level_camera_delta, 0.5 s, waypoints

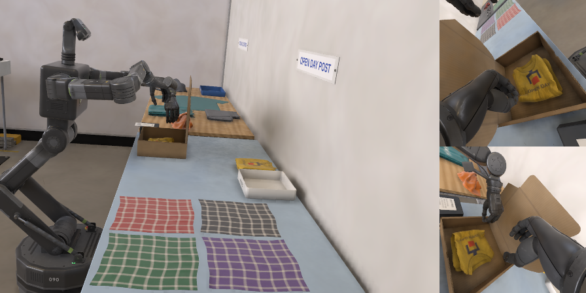R -279 391 2098, 14 98 15, 66 -21 72, 40, tips 15 19 125, 21 75 125, 4 74 125, -12 75 122, -28 77 109. L -248 532 2276, -1 100 4, -27 -4 96, 0, tips 15 -44 122, 21 -54 124, 4 -54 124, -12 -57 122, -28 -59 109. Base. Camera 674, 3 28 96, 100 -10 0

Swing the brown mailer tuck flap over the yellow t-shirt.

R528424504503537497500t500500500i500500500m500500500r500500500l500500500 L506529478513507503504t500507502i500498501m500497501r500499500l500499500 B500500500
